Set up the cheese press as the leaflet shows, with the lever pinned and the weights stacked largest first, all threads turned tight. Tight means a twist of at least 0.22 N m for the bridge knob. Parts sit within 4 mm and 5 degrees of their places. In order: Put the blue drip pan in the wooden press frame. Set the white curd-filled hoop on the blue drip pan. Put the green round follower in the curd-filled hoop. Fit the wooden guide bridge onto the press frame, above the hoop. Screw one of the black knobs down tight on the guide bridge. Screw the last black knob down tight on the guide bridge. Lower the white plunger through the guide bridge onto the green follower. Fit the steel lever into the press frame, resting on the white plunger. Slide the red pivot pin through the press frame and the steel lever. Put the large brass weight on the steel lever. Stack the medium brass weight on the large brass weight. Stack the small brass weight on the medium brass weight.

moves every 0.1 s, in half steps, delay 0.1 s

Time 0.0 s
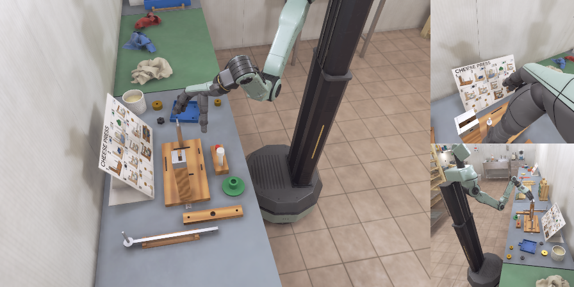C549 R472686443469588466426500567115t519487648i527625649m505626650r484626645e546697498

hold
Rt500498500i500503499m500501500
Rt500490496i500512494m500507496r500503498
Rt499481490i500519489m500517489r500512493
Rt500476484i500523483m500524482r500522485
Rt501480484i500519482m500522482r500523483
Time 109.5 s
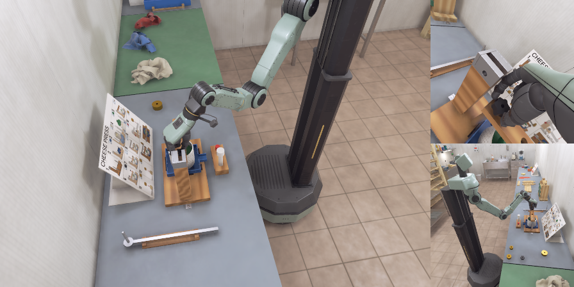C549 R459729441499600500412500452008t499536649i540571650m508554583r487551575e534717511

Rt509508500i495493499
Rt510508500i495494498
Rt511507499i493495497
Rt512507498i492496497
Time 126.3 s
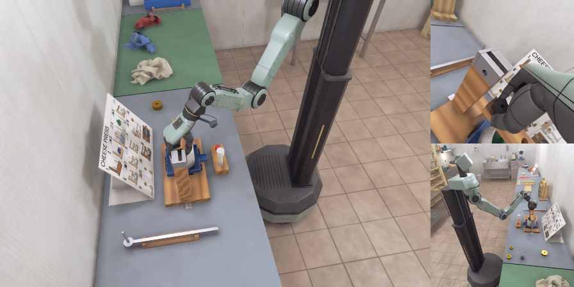C549 R459729440499600500412499452022t519527649i520583650m508554583r487551575e535717512

Rt486504499i513497499
Rt482508500i517492500
Rt485510500i514491500
Rt494510500i505491500
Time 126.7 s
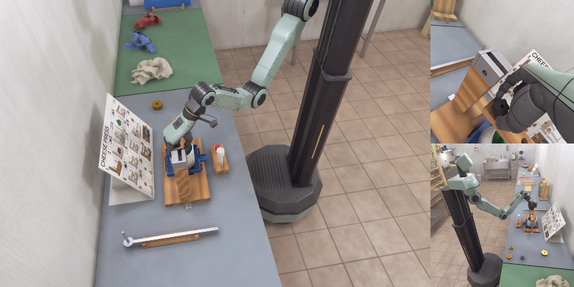C549 R459729440499600500412499452013t500533649i539576650m508554583r487551575e534717512

Rt503510500i498491499
Rt508511499i494490498
Rt509508500i494492498
Rt509507500i494493498
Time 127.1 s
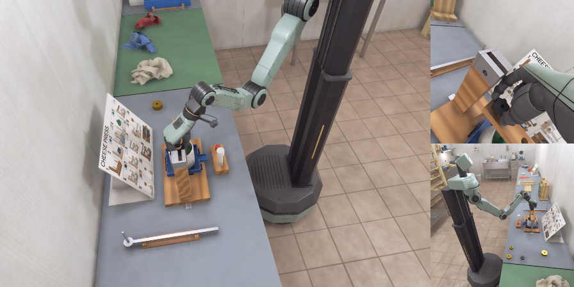C549 R459729440499600500412499452007t500537649i539572650m508554583r487551575e535717512

Rt511507500i494494498
Rt512507499i493494497
Rt514507498i492494497
Rt514507498i491494497
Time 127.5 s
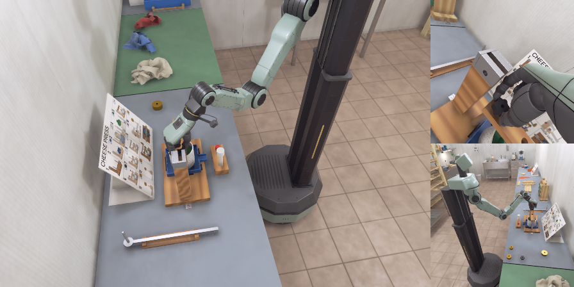C549 R459729440499600500412499452014t505532649i534577651m508554583r487551575e535717512

Rt514509498i491493497
Rt513511498i492491497
Rt511512498i494490498
Rt505503499i496498499
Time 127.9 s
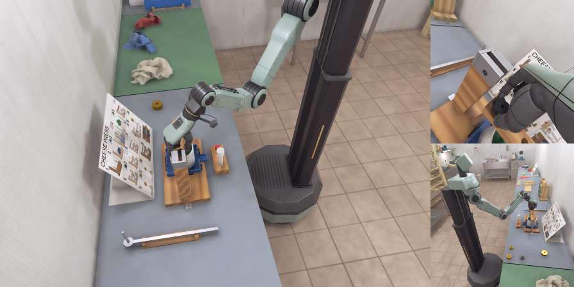C549 R459730441499600500412499452020t516528649i523581650m508554583r487551575e535717512

Rt502500499i498501499
Rt501498499i500502499
Rt497499500i504501500
Rt490502500i511498500
